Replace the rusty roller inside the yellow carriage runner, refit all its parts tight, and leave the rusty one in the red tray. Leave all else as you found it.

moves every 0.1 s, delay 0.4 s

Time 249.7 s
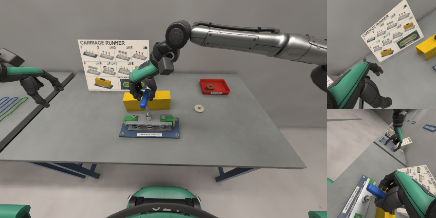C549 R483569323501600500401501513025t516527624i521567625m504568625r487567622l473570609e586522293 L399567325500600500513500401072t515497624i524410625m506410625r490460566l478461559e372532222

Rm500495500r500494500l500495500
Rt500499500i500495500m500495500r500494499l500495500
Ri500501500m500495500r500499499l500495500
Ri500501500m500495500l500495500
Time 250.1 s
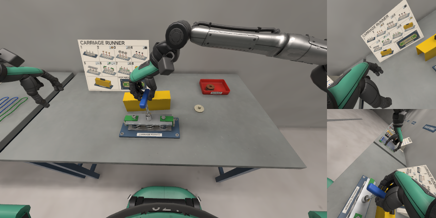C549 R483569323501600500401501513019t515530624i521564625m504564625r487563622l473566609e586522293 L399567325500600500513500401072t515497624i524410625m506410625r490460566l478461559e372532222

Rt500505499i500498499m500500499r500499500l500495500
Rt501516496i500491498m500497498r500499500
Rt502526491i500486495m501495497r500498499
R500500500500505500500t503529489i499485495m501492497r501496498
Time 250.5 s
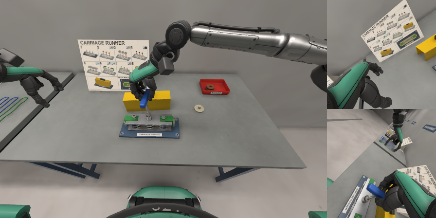C549 R483569323501600500401501513018t515527625i521562626m504560626r487560621l473560609e586522293 L399567325500600500513500401072t515497624i524410625m506410625r490460566l478461559e372532222

R500499500500517500500l500498499
R500499500500526500500i499485495m500492497r501497499
R500499499500530500500
R500499499500531500500r500497499l501499500e497477496
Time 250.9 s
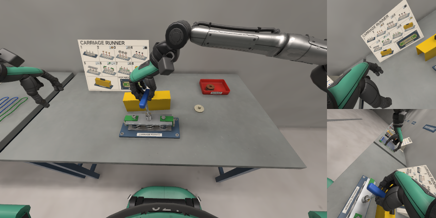C549 R483569323501600500401501515014t515531624i521560625m504560625r487560621l472557610e586521293 L399567325500600500513500401072t515497624i524410625m506410625r490460566l478461559e372532222

R500499500500531500500
R500499500500531500500
R500499499500531500500t507529489i499489496
R501499499499530500500e482484501
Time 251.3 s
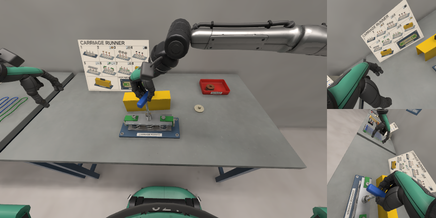C549 R483569323501600500415501553014t513530624i521558625m504560625r488561622l472558609e586514291 L399567325500600500513500401072t515497624i524410625m506410625r490460566l478461559e372532222

R501499499499530501500t510530489i499492497
R501499498499526501500
R502500498499516500500t513532488i499495498m500493497r500491497l498493498
Rt516533488i500497499l497492498
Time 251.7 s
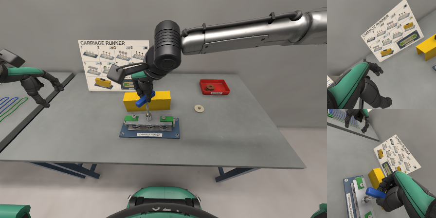C549 R483568324501600501445500583015t510528624i521556625m504560625r487563622l473562610e581507291 L399567325500600500513500401072t515497624i524410625m506410625r490460566l478461559e372532222

Rt518533488i500498499l497490498
Rr500489496
R502500498498500500500t512520495i500498499m500495498r500493498l501495499
R502500498498492500500t502503500i500499500m500498500r500498500l503504500
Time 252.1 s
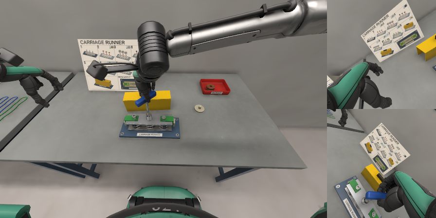C550 R483568324501600502463498593015t507527624i520553624m504560626r488567623l473566610e577504291 L399567325500600500513500401072t515497624i524410625m506410625r490460566l478461559e372532222

R502501499499484500500t499498500i500499500m500499500r500499500l501506501
R501501499499480500500t498498500i499500500m500501500r500501500l502506501
R501502499499478500500t498497499i499501499m500502499r500503500l501505500e514509498
R500502499499478500500t499497499i500502499m500503499r500504500l502504500
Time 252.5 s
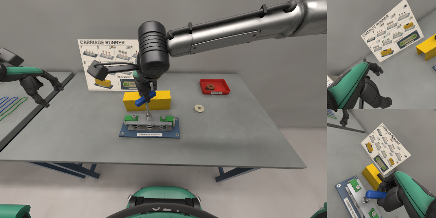C549 R483568324501600501458500591016t509527624i521555624m504562626r488568623l469561610e578505291 L399567325500600500513500401072t515497624i524410625m506410625r490460566l478461559e372532222

R500501500500482500500t503495500i500510500m500507500r500506499l503508499
R500500501500490501500t505498500i501512501m500506500r500503499l502506499
R500499500t508508501i500500502m500495500r500492499l501493499
Rt506509500i500499501m500494500r500493499l500496500
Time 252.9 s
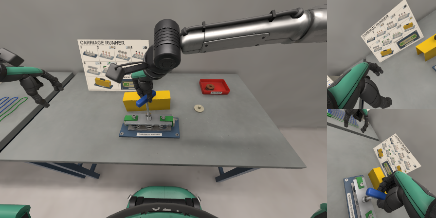C549 R483569323501600500431501573021t507524624i520557624m504563625r488570623l470568610e583509291 L399567325500600500513500401072t515497624i524410625m506410625r490460566l478461559e372532222

Ri500496500r500494499l500495500
Rt501504500i500494500m500494500r500494500l501495500
Rt501500500
Ri500497500m500499500l500494500
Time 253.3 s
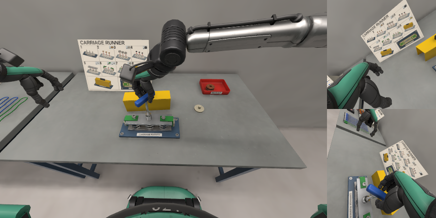C549 R483569323501600500425500566024t513525625i521564626m504565626r488568622l472569609e585511291 L399567325500600500513500401072t515497624i524410625m506410625r490460566l478461559e372532222

Rt501511497i500497498m500499498r500493500l500493500
Rt502523492i500493496m501497497
Rt503531488i499487494m501493496
Rr500494497l500498499
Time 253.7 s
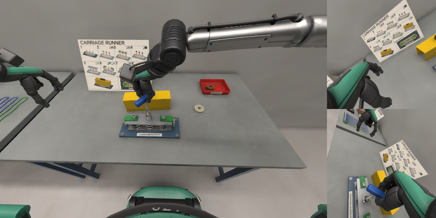C549 R483569323500600500425500567018t515526625i521559626m504559626r488561622l473562609e585511291 L399567325500600500513500401072t515497624i524410625m506410625r490460566l478461559e372532222

R500499500500499500500t502528489r501492497
R500497500500498500500i500486495l501498499
R500495500500497500500m500493498r501494497
R500490500r501493497
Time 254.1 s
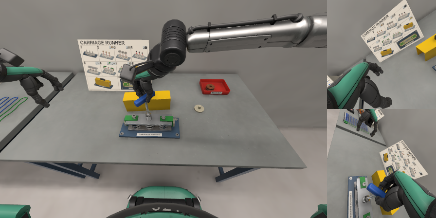C549 R483569323501600500425500566014t515530624i521560625m504560625r487559623l472558610e585511291 L399567325500600500513500401072t515497624i524410625m506410625r490460566l478461559e372532222

R500486499
R500485499e500491497
R500489499i499485494r500495498
R500494500
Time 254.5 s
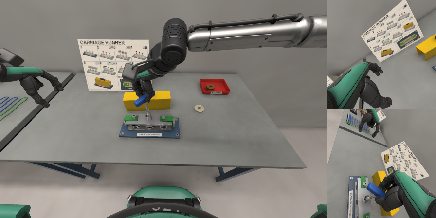C550 R483568323501600500423501564014t516530624i521560625m504560625r487558622l473557609e585511290 L399567325500600500513500401072t515497624i524410625m506410625r490460566l478461559e372532222

hold
Rt499527489r501495498
hold
R494499499
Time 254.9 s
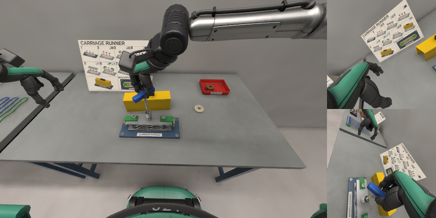C549 R483563324501600500423501564014t517531624i522560625m504559625r487557622l473556609e585509290 L399567325500600500513500401072t515497624i524410625m506410625r490460566l478461559e372532222

R480498500500498501500
R468498501500497501500
R463498502499497501500
R468498501499498501500e473500508
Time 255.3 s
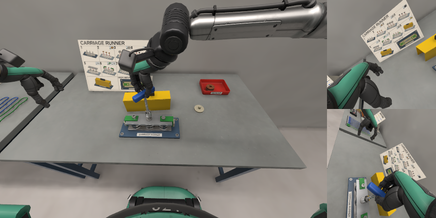C549 R482563324501600500423501564014t517531624i522560625m504559625r488557622l473556609e584509290 L399567325500600500513500401072t515497624i524410625m506410625r490460566l478461559e372532222

R483499500500499501500e486498503
Rt498527490
hold
hold
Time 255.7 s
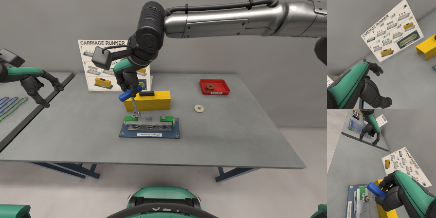C549 R468563324500600499420501561014t517531624i522560625m504559625r488557622l473556609e573509294 L399567325500600500513500401072t515497624i524410625m506410625r490460566l478461559e372532222

R500500499501501501500
R500500499501502501500
R500500499500503500500
R501501500500503500500
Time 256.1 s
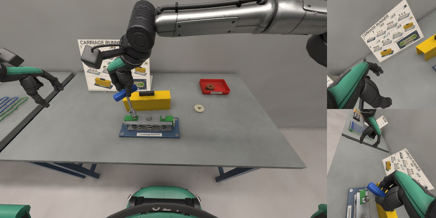C549 R467562324499600499420500560014t516530624i522560625m504559625r488557622l473556609e571509295 L399567325500600500513500401072t515497624i524410625m506410625r490460566l478461559e372532222

R501502500
R500503500
Rt497527489m500494498r501494497
hold
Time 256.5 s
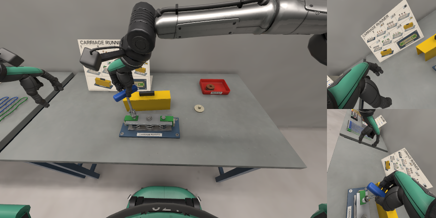C549 R467563324498600500423499563014t516530624i522560625m504559625r488557622l473556609e572508294 L399567325500600500513500401072t515497624i524410625m506410625r490460566l478461559e372532222

hold
R501500499
R501501498
R501502499
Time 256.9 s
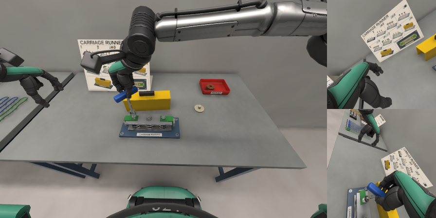C549 R467564324498600500423499564014t516530624i522560625m504559625r488558622l473556609e571508294 L399567325500600500513500401072t515497624i524410625m506410625r490460566l478461559e372532222

R500502500
R500504500
R500505499
hold
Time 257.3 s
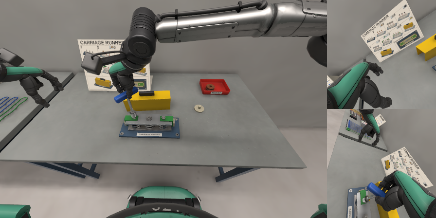C549 R467565324498600500423499564014t516530624i522560625m504559625r488558622l473556609e572509294 L399567325500600500513500401072t515497624i524410625m506410625r490460566l478461559e372532222

hold
hold
R500500500500515500500
R500501500500530500500
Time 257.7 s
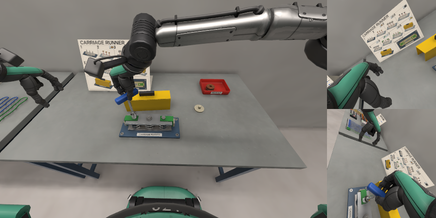C549 R467567323498600500423499563014t516530624i522560625m504559625r488558622l473556609e572509295 L399567325500600500513500401072t515497624i524410625m506410625r490460566l478461559e372532222

R499501499500536500500e475481497
R499502498500536499500
R499502499500536499500
R499502499500537500500
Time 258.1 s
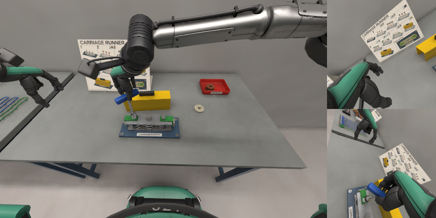C549 R467567324498600501438498578014t516530624i522560625m504559625r488558622l473556609e568507294 L399567325500600500513500401072t515497624i524410625m506410625r490460566l478461559e372532222

R499502500500537500500t496527489r501495498l501499500e464494497
R499502499500534499500t497521493i499489496m501496498r500496498
R499501499500521499500t499507498i499496499m500499499r500499499l500499500e479504500
R499500499500508499500t500499500i500501500m500501500r499500500l500501500
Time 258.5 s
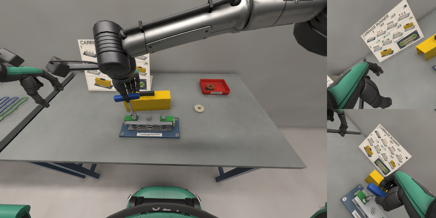C549 R467567324498600502486498599014t515530624i522560625m504559625r488558622l473556609e556502294 L399567325500600500513500401072t515497624i524410625m506410625r490460566l478461559e372532222

Rt500499500i500502500r500501500
R501500500t500499500i501502500m500502500r500502500l500503500
Rt500499500i500503500m500503500r501503500l500503500
Rt500496500i500505500m500507500r501507500l500507500
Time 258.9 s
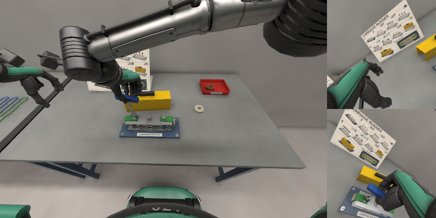C549 R467568324500600503519497598016t515529624i521560625m504560625r487558622l473556609e547502293 L399567325500600500513500401072t515497624i524410625m506410625r490460566l478461559e372532222

Ri500505500m500507500r500509500l499511500
Rt500498500i500504500l500509500
Rl500507500
R498500501500501500500l500503500
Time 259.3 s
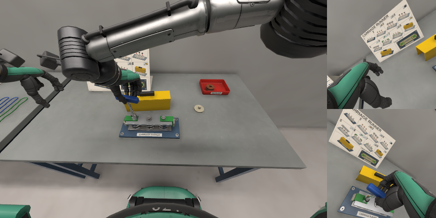C549 R467568324500600503519497598022t515527624i522564625m504563625r488562622l473560609e547502293 L399567325500600500513500401072t515497624i524410625m506410625r490460566l478461559e372532222

R487500505499504500500i499500500e485513503
R477500508498507499500t500504500i499497500m500497500r500497500l500497500e472526505
R482501506499506499500t500506500i500495500m500495500r500495500l500495500
Ri500495500m500495500r500495500
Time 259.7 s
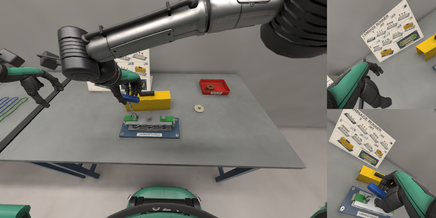C549 R467568324500600503519497598029t515525624i522568625m504569625r488569622l473570609e546502293 L399567325500600500513500401072t515497624i524410625m506410625r490460566l478461559e372532222

Rt500505500i500494500m500495500r500495500l500495500
Rt500505500i500494500m500495500r500495500l500495500
Rt500499500i500499500m500495500r500495500l500495500
R499500500t500506498i500497499m500499499r500493500l500494500
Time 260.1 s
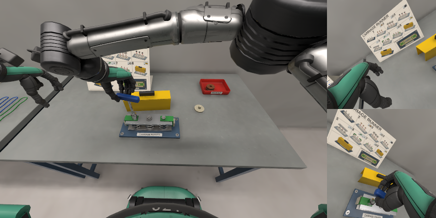C550 R460568326501600501526499596020t515529625i521564626m504565625r488565622l473566609e539509294 L399567325500600500513500401072t515497624i524410625m506410625r490460566l478461559e372532222

Rt501518494i499492497m500497498r500498499
R500500500t502529489i499486495m501495497r500497499
Rt503530488i499485494m501494497r500495498
Ri499484494m501493497r501496498
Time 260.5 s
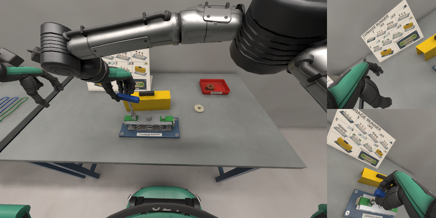C549 R460568326501600502526498596018t515528625i521561626m504561626r487560622l472561609e538509294 L399567325500600500513500401072t515497624i524410625m506410625r490460566l478461559e372532222

R500497500500501500500t502528489r501495498
R500496500500502500500i500483494e500506502
R501494502500503500500r500497499e499509503
R502494505500505500500e499507502
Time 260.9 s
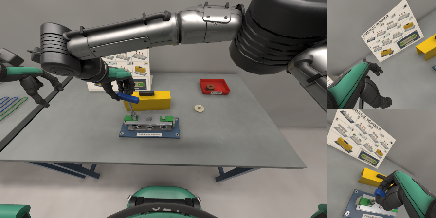C549 R460568326501600502526498596014t516532624i520561626m504561625r487560622l472558609e538509294 L399567325500600500513500401072t515497624i524410625m506410625r490460566l478461559e372532222

R503496506500507500500
R503498507500509500500t501521492i499487495m500495498
R503498507500510500500t500507498i499496499m500498499r500499500
R504499506500511500500t500499500i500501500m500501500r500501500
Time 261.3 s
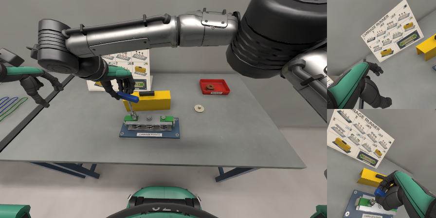C549 R461566327501600502531498595014t516532624i522561626m504561625r487560622l472558609e538512295 L399567325500600500513500401072t515497624i524410625m506410625r490460566l478461559e372532222

R504499504500513500500t500499500i500501500l500502500
R504499503500516500500l500501500
R505500503500517500500t500500499m500501500r500501500l500502500
R507500505500516499500t500498500i500503500m500503500r500503500l500503500
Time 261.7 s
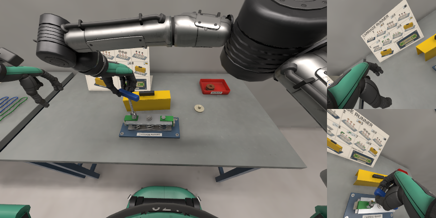C549 R462566330501600501544499590016t516531624i521562626m504562625r487561622l472558609e536513295 L399567325500600500513500401072t515497624i524410625m506410625r490460566l478461559e372532222

R509500506500516499500t500493500i500507500m500508500r500509500l499512500
R510500506500516500500t499497500i500503500m500503500r500505500l500509500
R512500506500514500500t499493500i500506500m500507500r500508500l500510500
R514500506500512500500t499497500i500502500m500501500r500502500l501504500e503498500
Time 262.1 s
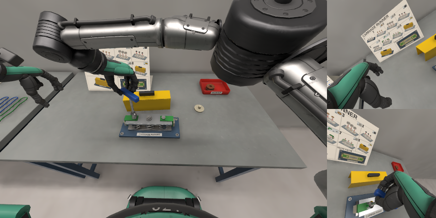C549 R464566332501600501564498577020t516528624i521563626m504563625r487562622l472560609e531514294 L399567325500600500513500401072t515497624i524410625m506410625r490460566l478461559e372532222

R516500506501509500500t499492499i500507499m500507500r500507499l500508500e506497502
R517500505501506500500t499492499i500507499m500507500r500507499l500508500
R512500502t500493499
Rt500496500
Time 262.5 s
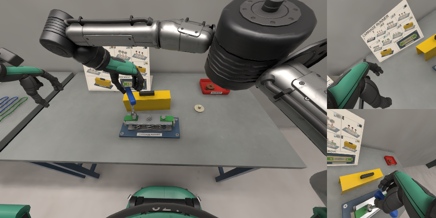C549 R469566334501600501579499562034t515521624i521570626m504570625r487571622l472571609e530515294 L399567325500600500513500401072t515497624i524410625m506410625r490460566l478461559e372532222

Rt500499500
Rt500501500
R500500500t500504500
Rt500504501
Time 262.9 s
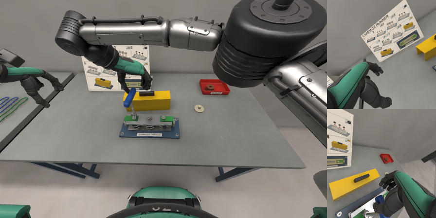C549 R474566336501600502582498557050t515512624i521577625m504577625r487577621l472579609e534515295 L399567325500600500513500401072t515497624i524410625m506410625r490460566l478461559e372532222

Rt500504501
hold
R500500500t500503500
Rt500503500
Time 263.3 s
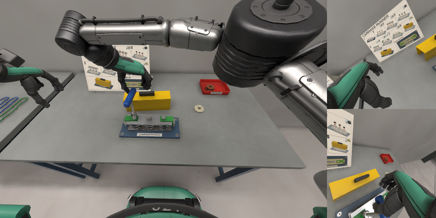C549 R474566336501600502582498557048t515513624i521577625m504577625r487578621l472579609e534515295 L399567325500600500513500401072t515497624i524410625m506410625r490460566l478461559e372532222

hold
hold
hold
R511500499500498500500t499500500i500502501m500501500r500501500l500502500
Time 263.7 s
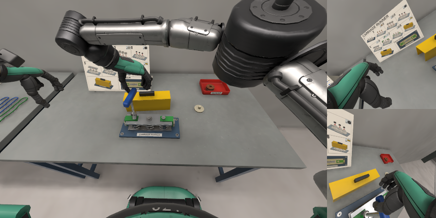C549 R474566336501600502582498557046t515516625i521577625m504577625r487578621l472579609e534515295 L399567325500600500513500401072t515497624i524410625m506410625r490460566l478461559e372532222

R521500497500496500500t499498499i500503500m500502500r500502500l500503500
R523499490500492500500t499493499i500506500m500507500r500507500l500507500
R517499483500489500500t499496500i500501500m500502500r500502500l500501500
R504499478499487499500t499491500i500505500m500506500r500506500l500505500
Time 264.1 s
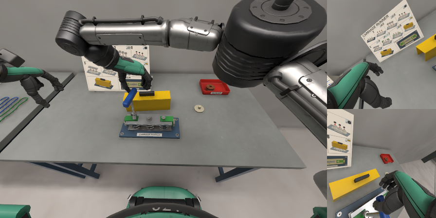C549 R475566336501600502581498558045t516517625i521577625m504577625r487578621l472580609e536515295 L399567325500600500513500401072t515497624i524410625m506410625r490460566l478461559e372532222

R491500477499487499500t499495500i500502500m500501500r500501500l500501500
R479500483500487500500t499489500i500507500m500507500r500507500l501505500e491496498
R471500494500487500500t499495500i499502500m500502500r501502500l501501500e483496496
R470500508499487500500t500490499i499507500m500507500r501507500l501503499
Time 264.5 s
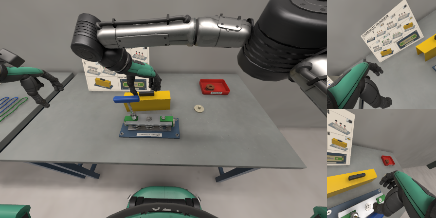C549 R481566330501600502572498570055t515512624i521581625m504582625r487582621l472584609e547513297 L399567325500600500513500401072t515497624i524410625m506410625r490460566l478461559e372532222

R472499520500487500500t501490499i500507500m500507500r500507500l500507498
R480500528500487500500t501490499l500506498
R490500532500487501500t502493500
R504501531500487501500t502498500l500502500e513512506
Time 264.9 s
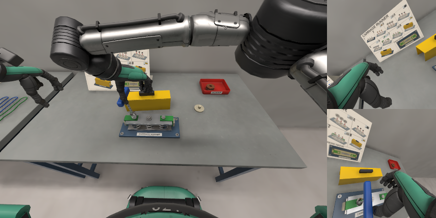C549 R471566327501600501557498582068t513504624i521587625m504587625r488588621l473588609e541512296 L399566325500600500513500401072t515497624i524410625m506410625r490460566l478461559e372532222

R514501527501488501500t502501501
R512500516501492501500t501504501
Rt501506501
Rt500506501
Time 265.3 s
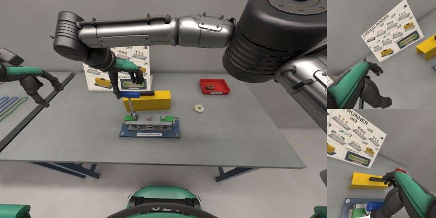C549 R466566339502600501540499592086t515492623i521593625m504593625r487594621l473594607e540515296 L399567325500600500513500401072t515497624i524410625m506410625r490460566l478461559e372532222

R500500500t500506500
R502500501500500500500t499505500
R512500500500495500500t499504500
R521500497500490500500
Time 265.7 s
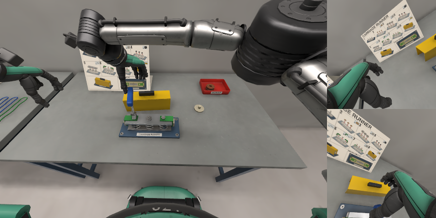C549 R469566343501600501533499594082t516497624i521593625m504593625r487594621l473594608e544516298 L399567325500600500513500401072t515497624i524410625m506410625r490460566l478461559e372532222

R521500488500487500500t498502500
R514500478500487500500
R501499472500487500500t498500500
R488499472500487500500t498499500e503496499
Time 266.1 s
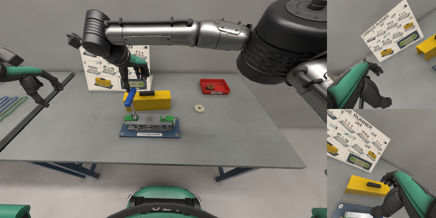C550 R472566343501600501528498596077t516501624i521593625m504593625r487594621l473594608e547516298 L399567325500600500513500401072t515497624i524410625m506410625r490460566l478461559e372532222

R476500477499486500500e492496499
R468500486499486500500t499498500
R466500499500487500500t500497500
R468501511500488500500t501497500
